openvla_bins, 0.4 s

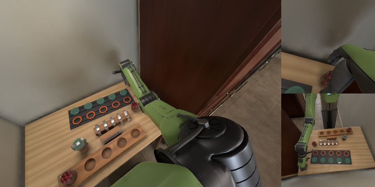R -128 -117 852, 0 64 77, -25 -74 62, 85, tips 15 -4 124, 24 96 125, 6 96 125, -10 40 66. Base. Camera 698, 0 -64 -77

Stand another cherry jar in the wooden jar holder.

147 107 149 127 137 138 225 128 128 128 128 128 128 128 128 128 128 128 128 128 128 128
